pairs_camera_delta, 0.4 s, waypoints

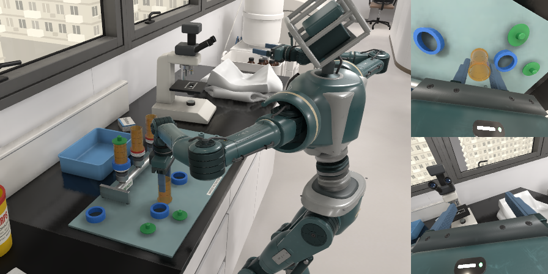R 259 -409 1860, -81 -28 51, 58 -36 73, 110. L -134 154 1324, -2 89 46, -22 45 -87, 42. Base. Camera 1662, 3 -89 -45

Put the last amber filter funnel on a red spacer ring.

R: position x=+0 y=+0 z=+0 | L: position x=+1 y=-8 z=-2 rotation rx=+0.0 ry=-0.1 rz=+0.4 grip=-5 | base forward=+0 left=+0 turn_left=+0.0
